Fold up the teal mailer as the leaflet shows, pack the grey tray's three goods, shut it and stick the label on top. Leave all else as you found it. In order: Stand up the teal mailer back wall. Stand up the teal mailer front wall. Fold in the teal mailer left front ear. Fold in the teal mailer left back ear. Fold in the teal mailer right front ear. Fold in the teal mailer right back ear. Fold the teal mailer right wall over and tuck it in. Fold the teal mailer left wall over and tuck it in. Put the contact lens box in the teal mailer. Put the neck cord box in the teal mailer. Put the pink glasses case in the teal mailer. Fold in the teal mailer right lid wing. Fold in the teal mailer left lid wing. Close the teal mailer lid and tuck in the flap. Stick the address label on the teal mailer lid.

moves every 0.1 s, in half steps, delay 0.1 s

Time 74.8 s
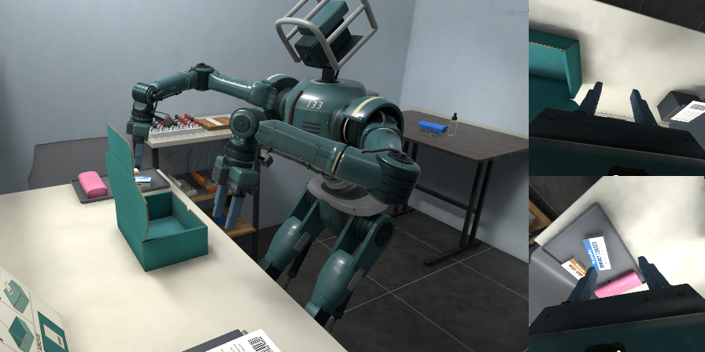C522 R402615573484599496519499402074e448558640 L484605449478597487552500414051e564570431

R478532538501508498500
R493512512
hold
hold
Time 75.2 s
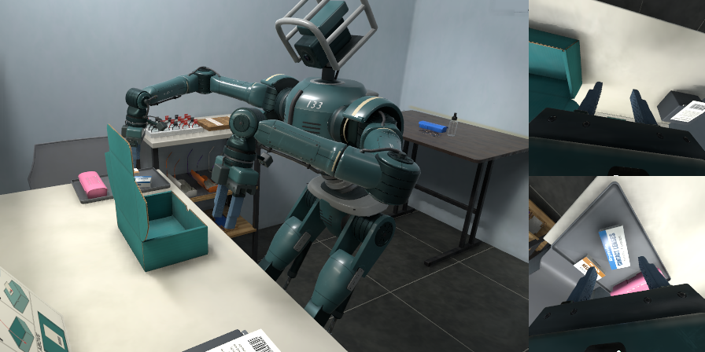C522 R397622583487599498512500401074e450561643 L483605449478597487552500414051e564570431

R500500500
hold
R500498500
hold
R500498500
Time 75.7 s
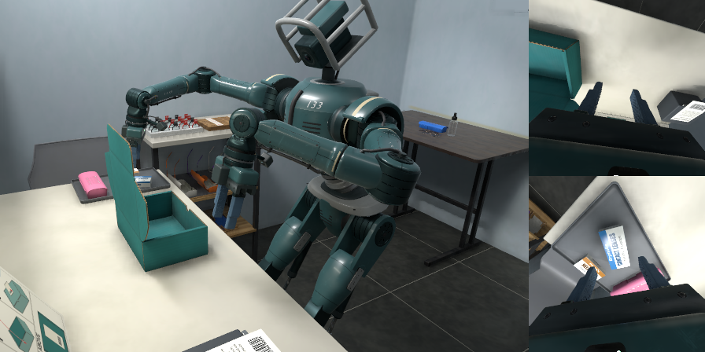C522 R397621583486599498512500401074e450561643 L483605449478597487552500414051e564570431

hold
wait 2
R498540499
R497574498
R498576499
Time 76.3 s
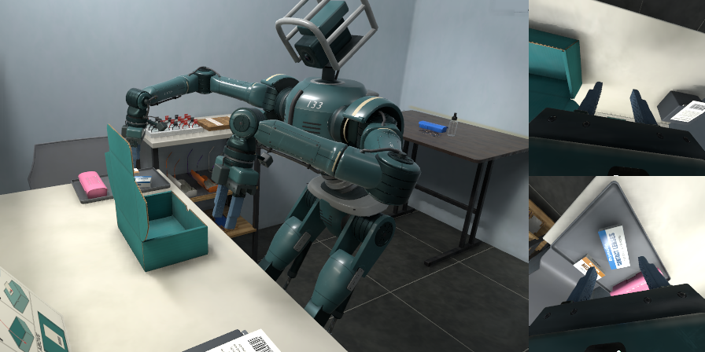C522 R397624583486599498512500401074e449562643 L484605449478597487552500414051e564570431

R498552499
R500540500
R500536500
R500524500
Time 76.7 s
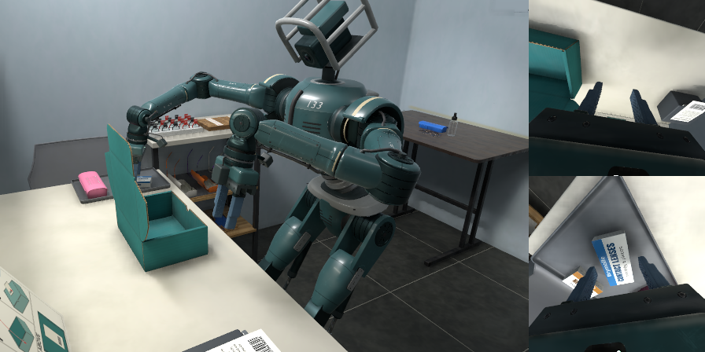C522 R396637582486599498512500401074e448566641 L483605449478597487552500414051e564570431

hold
hold
R500500500500500500461
hold
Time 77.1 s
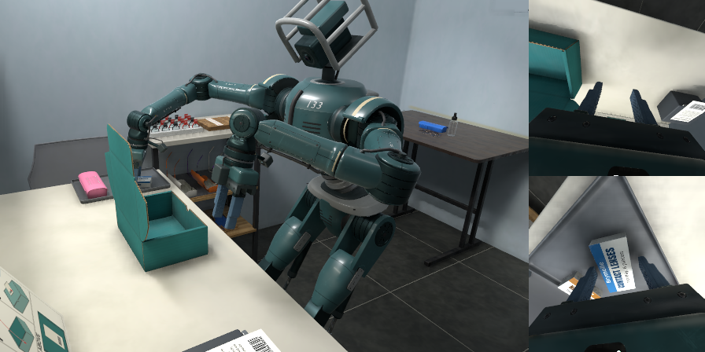C522 R396640582486599498512500401074e448567641 L483605449478597487552500414051e564570431

hold
hold
hold
hold
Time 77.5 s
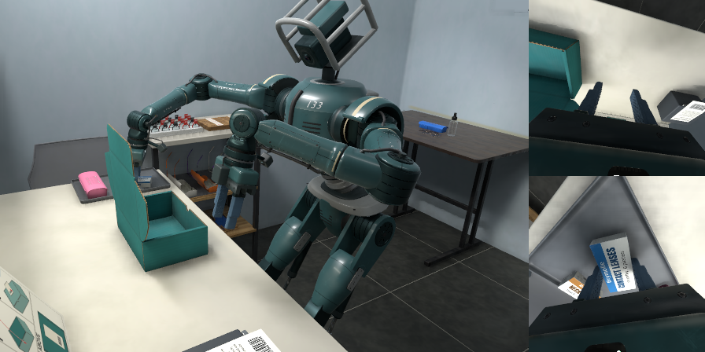C522 R396640582486599498512500401049e448567641 L483605449478597487552500414051e564570431

R502500501500500500490
R502500501500500500490
R500500500500500500490
hold
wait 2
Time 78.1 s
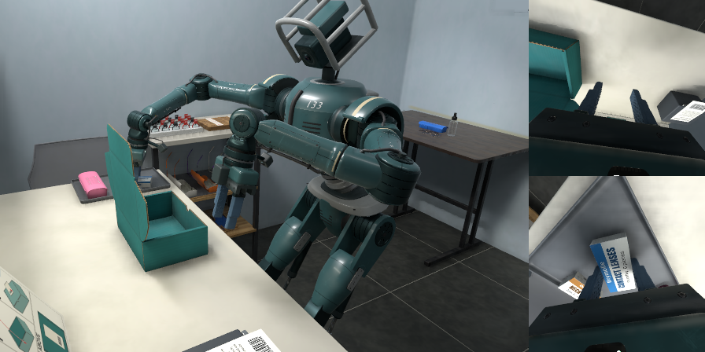C522 R396640583486599498512500401048e448567641 L483605449478597487552500414051e564570431

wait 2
R500464500e504482505
R500426500
R498408499
R500416500
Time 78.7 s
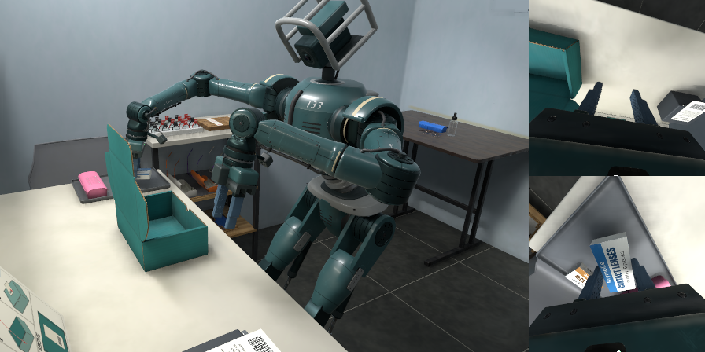C522 R396630583486599498512500401048e449564642 L483605449478597487552500414051e564570431

R500448500
R500480500
hold
hold
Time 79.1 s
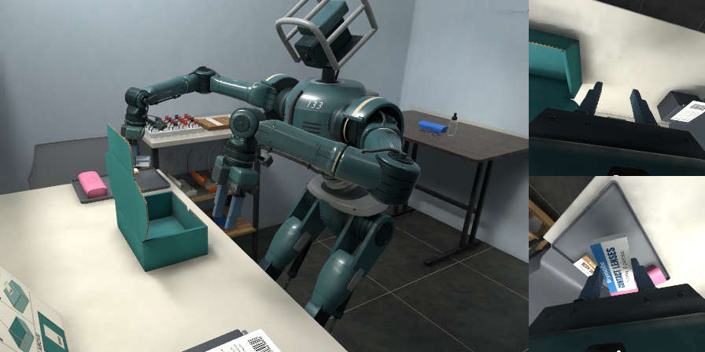C522 R396621583486599498512500401048e449561643 L483605449478597487552500414051e564570431

R525474459500490500500
R547450416500480500500
R562450392500476500500e480468451
R564470392500474500500e480468444
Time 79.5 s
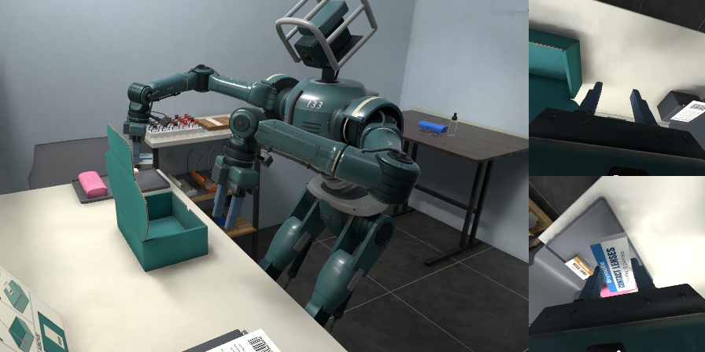C522 R404614569486599497523500403048e447557637 L484605449478597487552500414051e564570431

R565484390500474500500
R568490387500474500500
R566494386500476500500
R561494385498480499500
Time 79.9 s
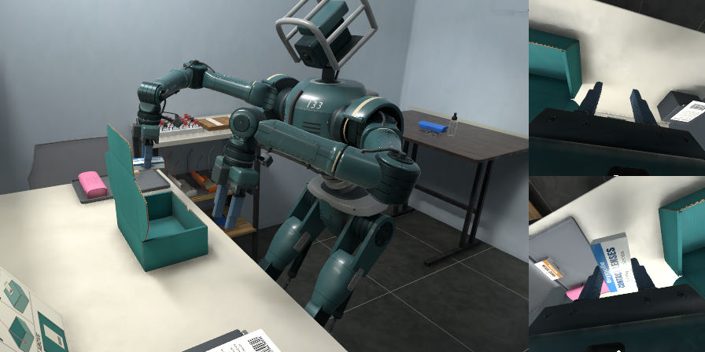C522 R419611545487599495541501409048e442553621 L483605449478597487552500414051e564570431

R558496383498488499500
R557500380498492499500e495484390
R554502381500494500500
R553502380499494502500
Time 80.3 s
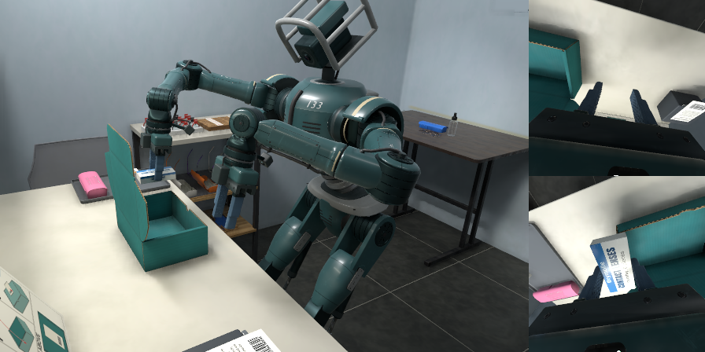C522 R431611520488599494548500412048e442550598 L483605449478597486552500414051e564570431

R554506381499494502500
R554510381498494499500
R554512381498494499500
R548518389
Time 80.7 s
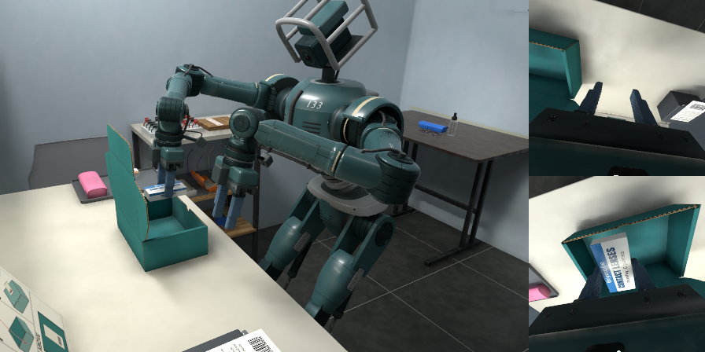C522 R442612499489599494551500414048e445552580 L483605449478597486552500414051e564570431

R528536426499498502500
R504556470
R489566496
R489568498
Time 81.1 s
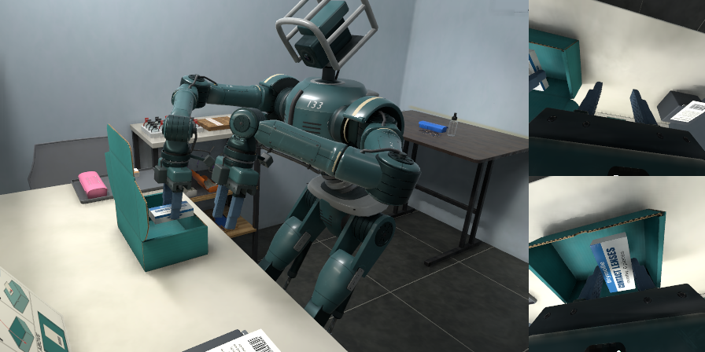C522 R447621486488599493552500415048e452557564 L483605449478597487552500414051e564570431

R493566496
R493564496
R494550499
R497532501
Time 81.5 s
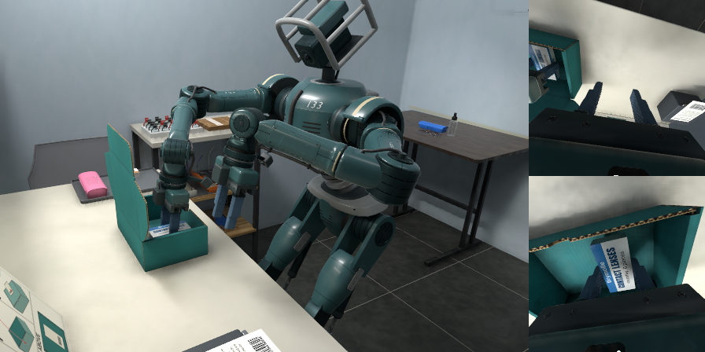C522 R445635485488599493552500415048e452565562 L483605449478597487552500414051e564570431

R500522500
R500522500
R500514500
R500504500500498500516
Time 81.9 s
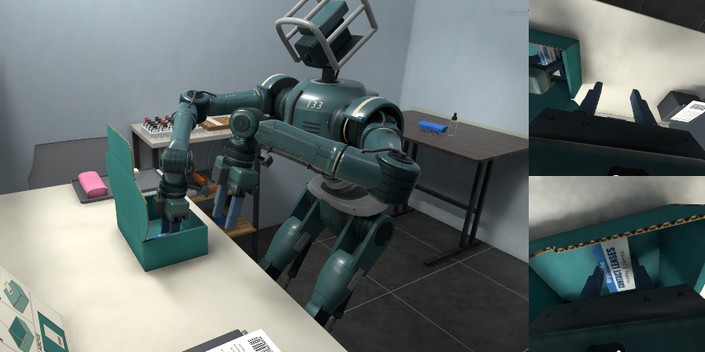C522 R445640485488599493552500415048e452568562 L483605449478597487552500414051e564570431

hold
R500500500
hold
hold
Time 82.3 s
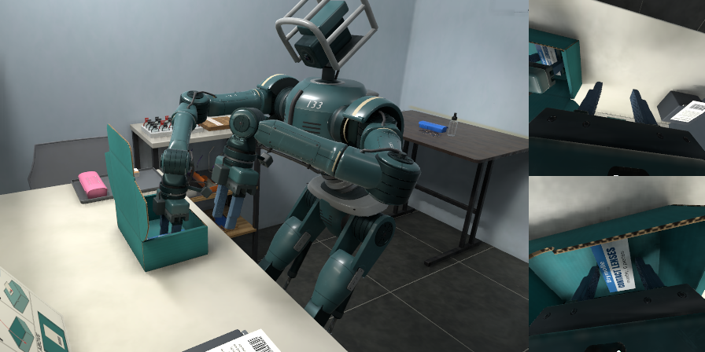C522 R445640485488599493553500415064e452569562 L483605449478597487552500414051e564570431

hold
R502466501e499474506
R502432501e499456506
R505412503
R512418507
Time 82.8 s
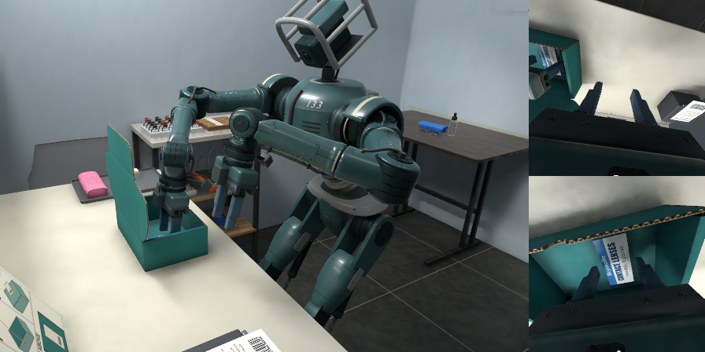C522 R445633485488599493553500415064e452564562 L483605449478597487552500414051e564570431

R514418508
R509422517500504500508
R485448552500516500500
R458478594500526500515
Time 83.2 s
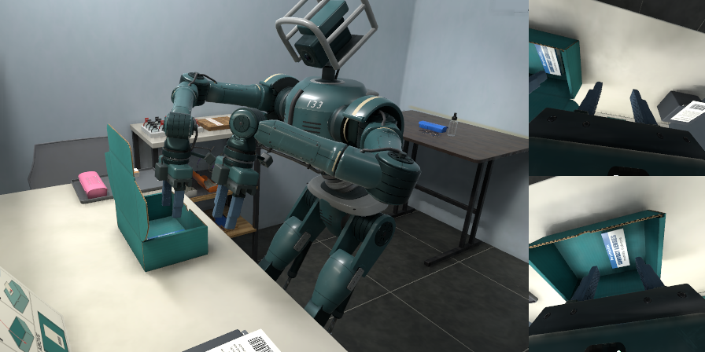C522 R447616487488599493552500415064e451555566 L483605449478597487552500414051e564570431

R443494615501532498500 L499500502
R444496618501534498508
R447496617501536498500e479486609
R444494618500534500508
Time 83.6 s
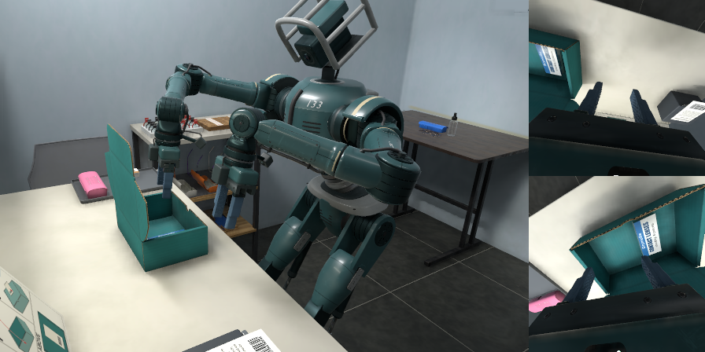C522 R436612512487599496529500404087e442550591 L483605449478597487552500414051e564570431

R444494618502534501500
R444494618503536499504
R443498615501538498500
R439500615500542500500
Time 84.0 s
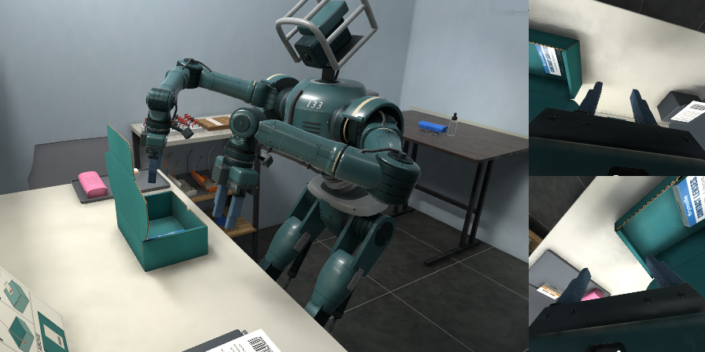C522 R425611533486599499508500400099e441550608 L483605449478597487552500414051e564570431

R437506614502550501500e514506578
R435510610502554501500e516506568
R433512609502556501500
R435512610500556500500
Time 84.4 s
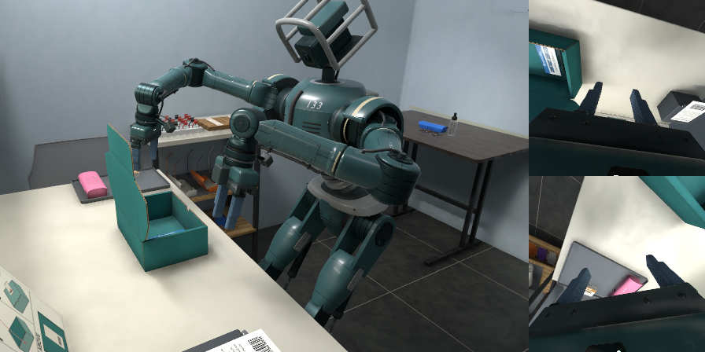C522 R410612560487599504468499405099e445553629 L484605449478597487552500414051e564570431

R435514610500558500500
R433512609502558501500
R433512609503556499500
R437516607502554501500e508510521
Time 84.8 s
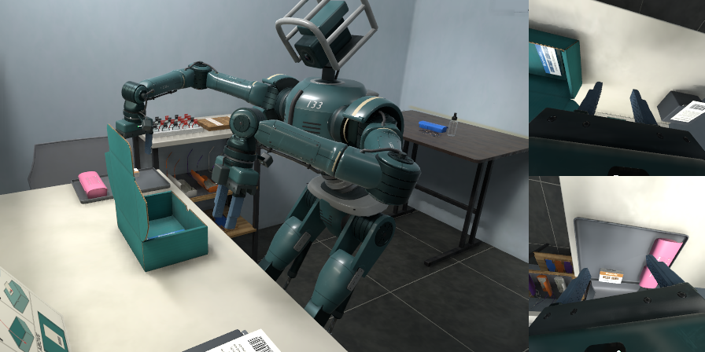C522 R395615583490599509432500427099e447557637 L483605449478597487552500414051e564570431

R445530593502548501500e505510512
R457540572502538501500e501514505
R475532541500522500500
hold
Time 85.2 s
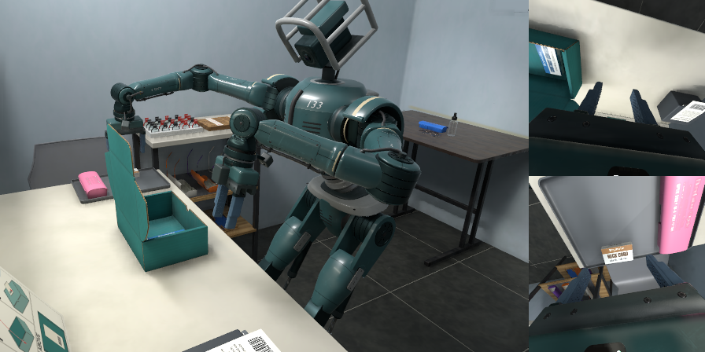C522 R385622601494599513412501452099e447559639 L483605449478597487552500414051e564570431

R498500499
hold
R493500496502498501484
R464500474500496500500
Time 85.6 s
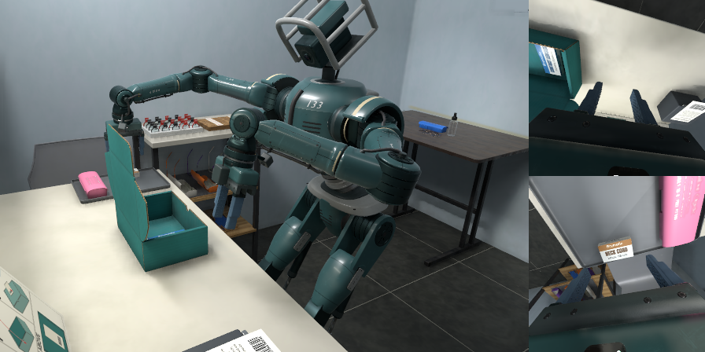C522 R384622601494599512412500453099e447559638 L483605449478597487552500414051e564570431

R433500453500494500470
R423502445500494500500
R431500452502494501500
R432498455499494506481
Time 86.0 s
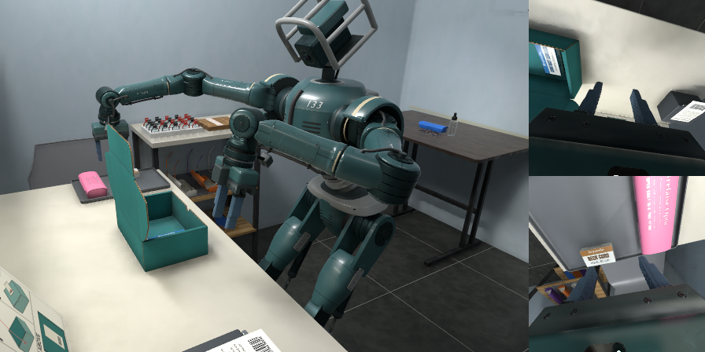C522 R373622593494599512413501450070e442561623 L483606449478597487552500414051e564570431

R424500448497492521500
R426502449496490530500
R454500468497492521500
hold
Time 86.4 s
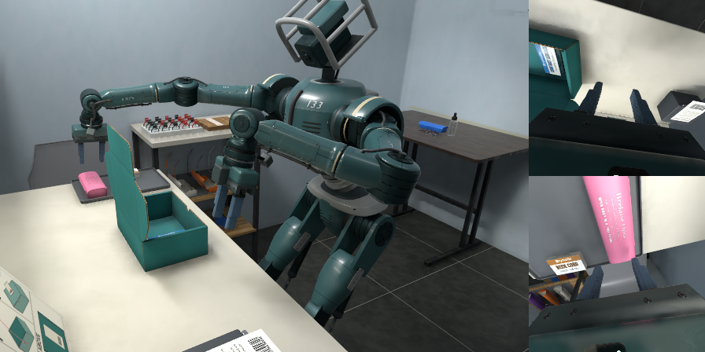C522 R359623583482598510417490446051e439565604 L483606449478597487552500414051e564570431

R496498500
hold
hold
R525510517502504497516
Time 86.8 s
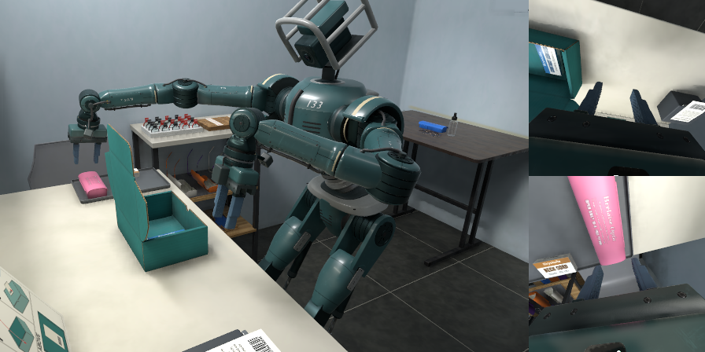C522 R356622582478597508418487445051e439566602 L483605449478597487552500414051e564570431

R552520538502508492500
R570526551501512491529
R578528553500512488500e520486600
R586530556501514487527e525488591
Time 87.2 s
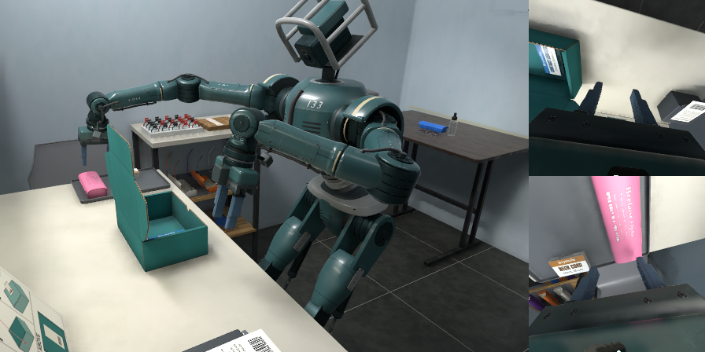C522 R367626589483598511414491449076e441562623 L483605449478597487552500414051e564570431

R589532558500514484500
R577534550501512487500
R543534530
R514536508
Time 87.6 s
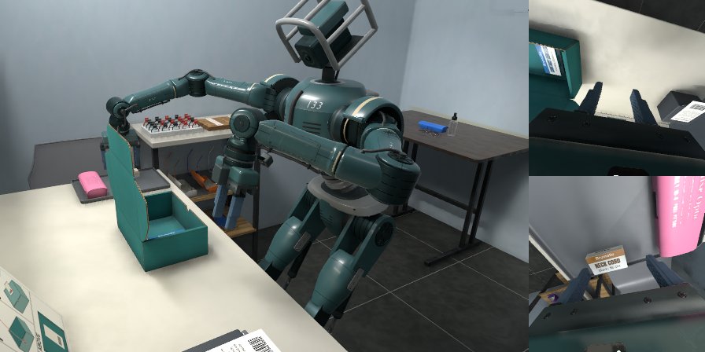C522 R383633600493599513410499457099e446563637 L484605449478597487552500414051e564570431

R503536499
R500530500
R500516500
R500504500
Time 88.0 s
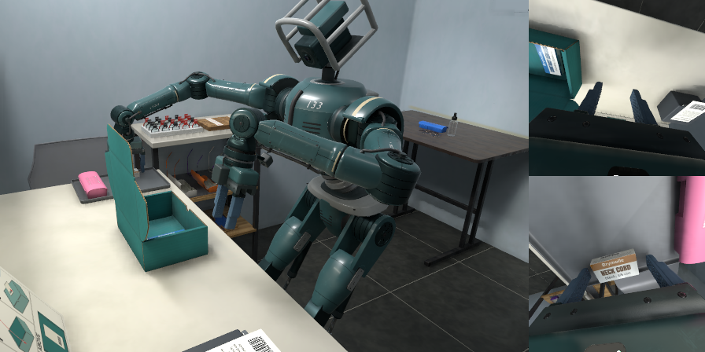C522 R383639601494599513410500457099e445565636 L483605449478597487552500414051e564570431

hold
R500500500498502499461
R500500500
R500500500500500500500
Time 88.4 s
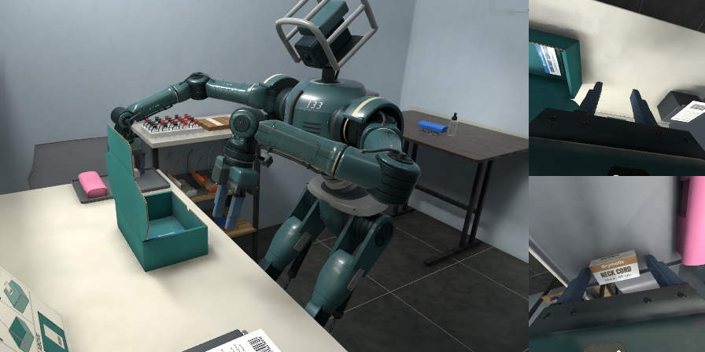C522 R383640601494599512409500458094e445565636 L483605449478597487552500414051e564570431

hold
hold
hold
R500500500500500500490
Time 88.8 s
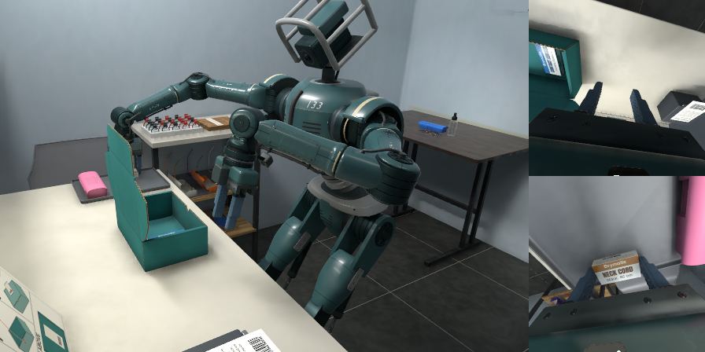C522 R383640601494599512409500457073e445565636 L483605449478597487552500414051e564570431

R500500500500500500490
R500500500500500500490
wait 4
R500464500
R500428500
R500408500
R500416500
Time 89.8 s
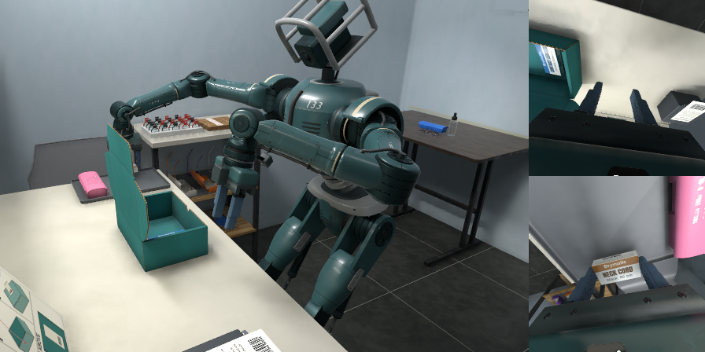C522 R383633601494599512409499458073e446563637 L483605449478597487552500414051e564570431

R498448499
hold
R500500500
hold
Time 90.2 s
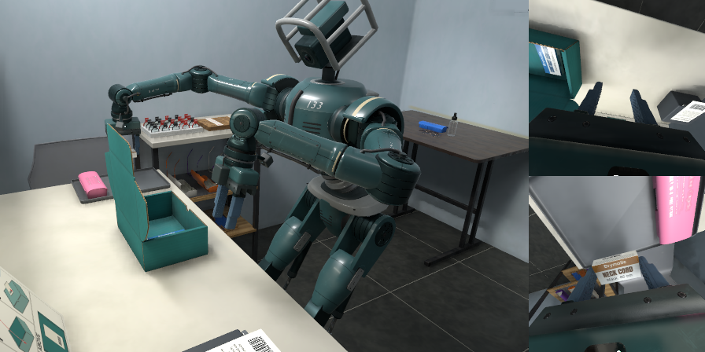C522 R383621601494599512410500457073e447559638 L484605449478597487552500414051e564570431

R504496493
R526480457500498500500e500482493
R549464417500496500500
R564458396
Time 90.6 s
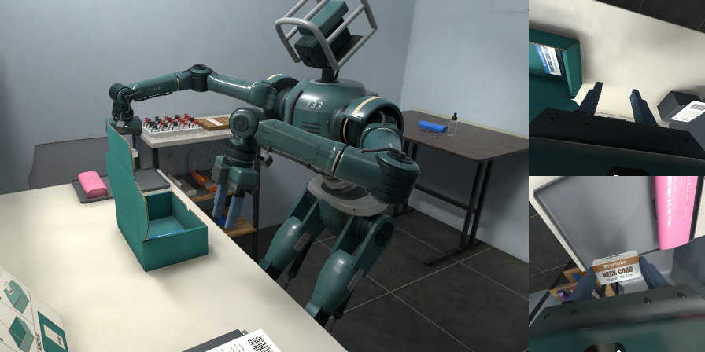C522 R387618595494599512410500457073e447558638 L483605449478597486552500414051e564570431

R568466394501496498500
R567478391501494498500
R568490389500494500500e484480444
R568494389500496500500e486480438
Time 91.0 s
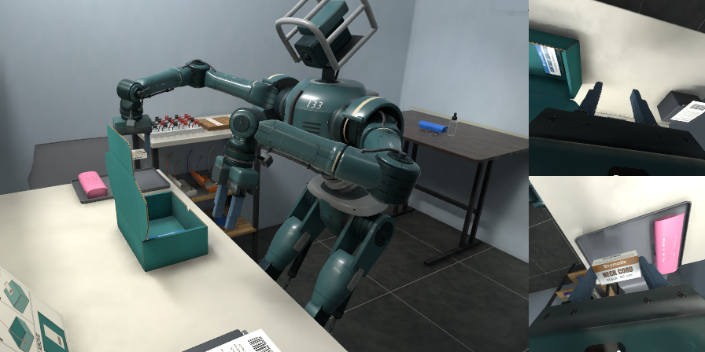C522 R401612572493599513411500453073e445553630 L483605449478597487552500414051e564570431

R568494389498496499500e487482432
R568494389498496499500e488486426
R569494388498494499500e492484416
R563496386
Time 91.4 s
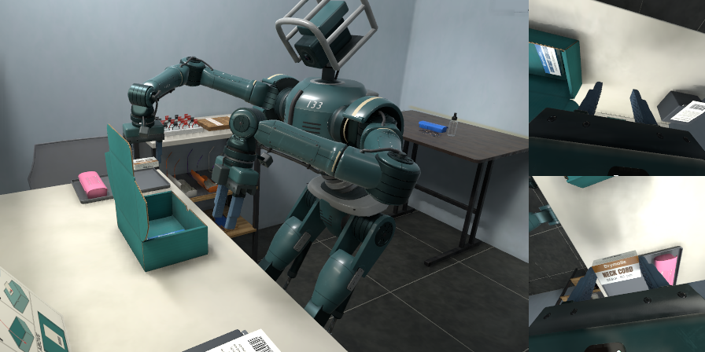C522 R416611549493599512413500451073e442549616 L483605449478597486552500414051e564570431

R556500382500498500500
R551504379500498500500
R549506378
R548512380497496501500
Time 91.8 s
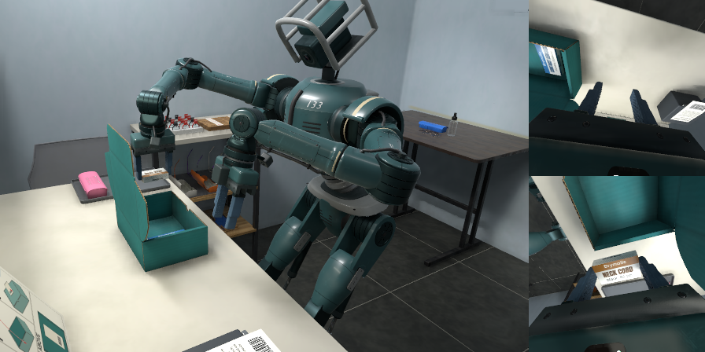C522 R430611521493599513414501449073e444549588 L483605449478597486552500414051e564570431

R546522388
R522542427
R500558469
R488568493
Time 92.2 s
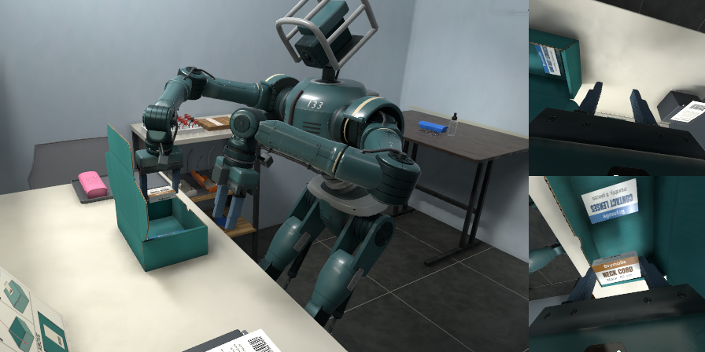C522 R436619505493599512415500448073e448555572 L484606449478597487552500414051e564570431

R486568496e500528488
R487568495e502530485
R488562493
R493548496
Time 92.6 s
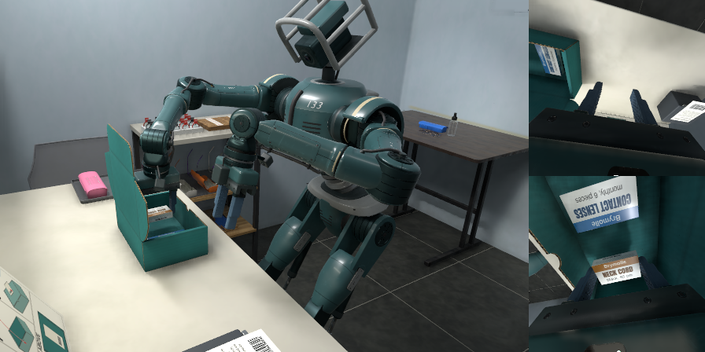C522 R433633503493599512415500448073e448562569 L484606449478597487552500414051e564570431

R498532499
R500524500
R500522500
R499514502
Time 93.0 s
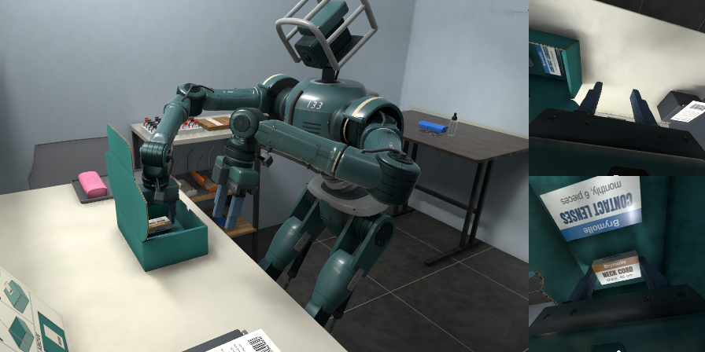C522 R433639503493599512415500448073e448565568 L483605449478597487552500414051e564570431

R500504500500500500512
R500500500
hold
hold
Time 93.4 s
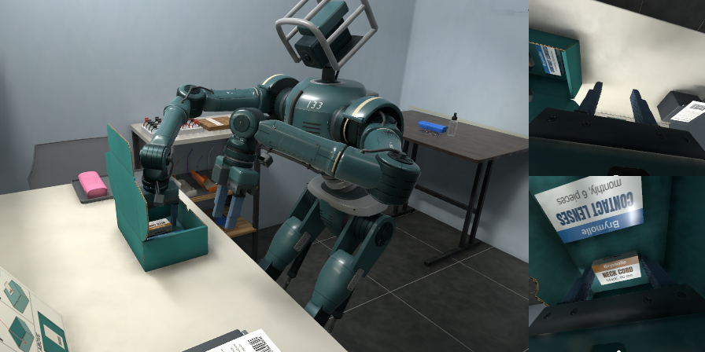C522 R433640503493599512415500448085e448565568 L483605449478597487552500414051e564570431

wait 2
R500466500
R502430501
R507414504
R512418507
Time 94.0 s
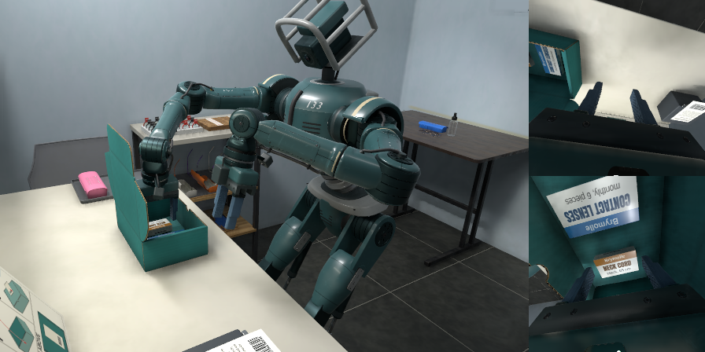C522 R433633503493599512415500448085e448561569 L483605449478597487552500414051e564570431

R513418510
R509422517
R489446554
R465476593
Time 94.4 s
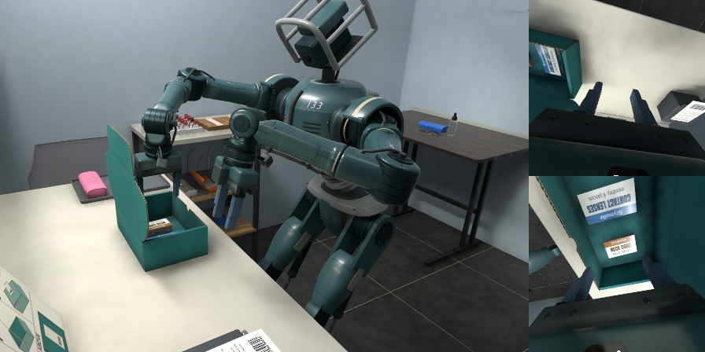C522 R435614507492599511415499448085e447551577 L484605449478597487552500414051e564570431

R454490617
R452492620501498498500e482488613
R453490619e491488609
R448492615
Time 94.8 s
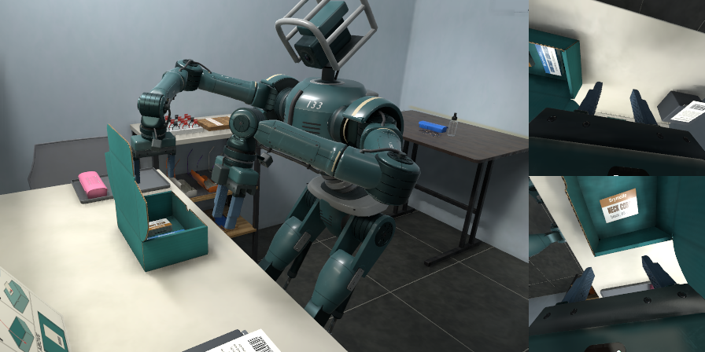C522 R425612531493599511415500447085e442548601 L483605449478597487552500414051e564570431

R425498595
R400504571
R386506558
R386508558
